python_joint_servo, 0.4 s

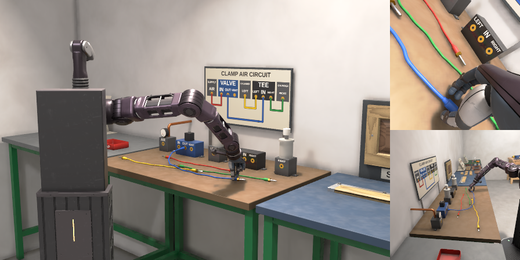R joints 65 120 -114 84 -15 20 106, 151 -636 16, -1 -3 -100, 94 -34 0, 26, tips 13 20 104, 20 59 105, 5 59 105, -8 33 56, -17 33 50. Torso joints 689. Base. Camera -1815 -410 549, 99 -3 -16, -3 -100 0
arm.servo_j([1.126, 2.100, -1.995, 1.473, -0.259, 0.342, 1.842])
arm.gripper.move(0.026)
arm.move_thumb(0.013, 0.020, 0.104)
arm.move_index(0.020, 0.059, 0.105)
arm.move_middle(0.005, 0.059, 0.105)
arm.move_ring(-0.008, 0.033, 0.056)
arm.move_little(-0.017, 0.033, 0.050)
torso.move(0.689)
base.move(0.000, 0.000, 0.000)

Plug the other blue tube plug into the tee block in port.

arm.servo_j([1.157, 2.082, -2.027, 1.450, -0.250, 0.347, 1.831])
arm.gripper.move(0.024)
arm.move_thumb(0.013, 0.022, 0.104)
arm.move_index(0.020, 0.057, 0.105)
arm.move_middle(0.005, 0.057, 0.105)
arm.move_ring(-0.008, 0.034, 0.056)
arm.move_little(-0.017, 0.033, 0.049)
